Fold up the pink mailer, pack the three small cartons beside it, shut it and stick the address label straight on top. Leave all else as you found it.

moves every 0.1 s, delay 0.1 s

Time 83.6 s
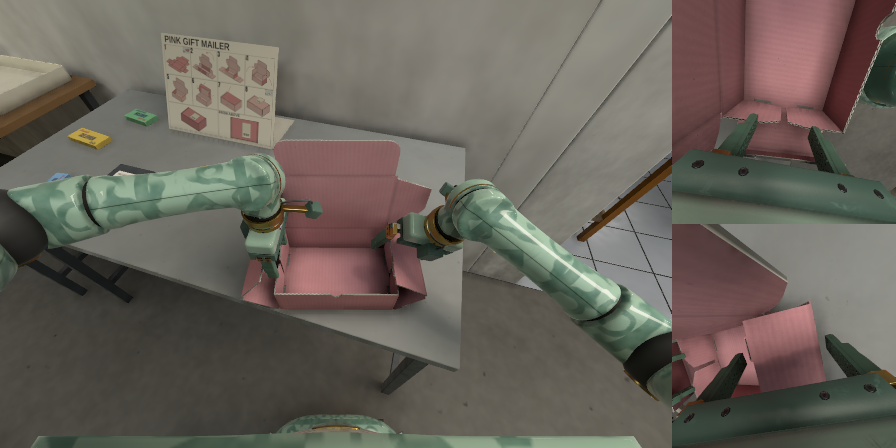C551 R538626329464590526593537500110e609592266 L475624324500600500492499400071e409561296 E500552

R476484501505502512500
R476487500504502514500
R480491501504503513500
R489495501504503510500e495511486
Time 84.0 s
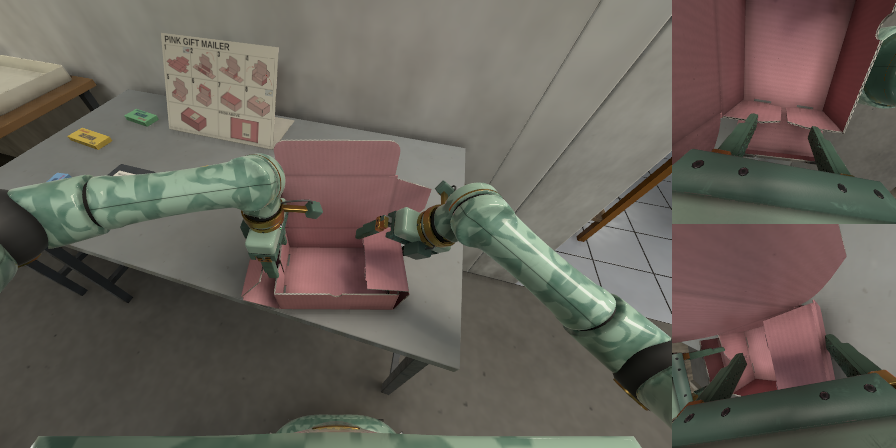C551 R528620329450580533584554499110e606595264 L475624324500600500492500400071e409561296 E500552

R497499500504502506460
R507506500503502503460
R513512501502502500463
R506515500500501492500
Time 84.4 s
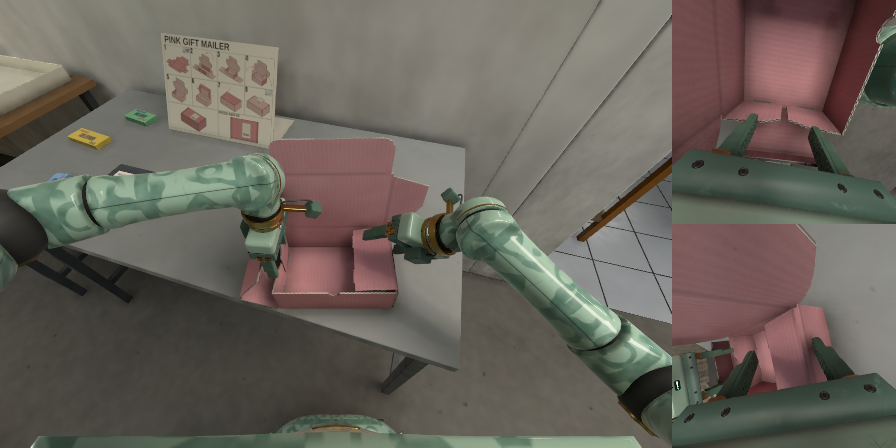C551 R529620329445574540580560500070e606598258 L474624324500600500492500400071e409561296 E500552

R500517500500500482496
R497513501500500478500
R498508501500500477496
R500508501500500477500
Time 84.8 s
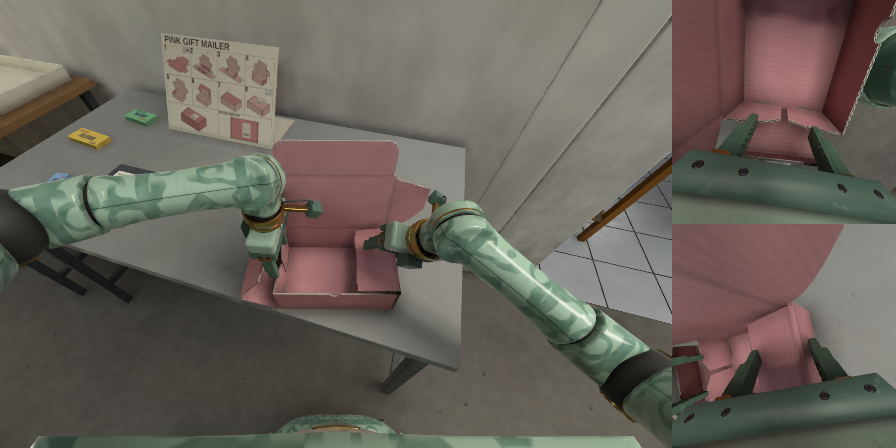C551 R529626329466585540593537500062e603599262 L475624324500600499492499400071e409561296 E500552

R501510501499500477493
R502511501499500478500
R504513501500500481492
R506514501500500486500
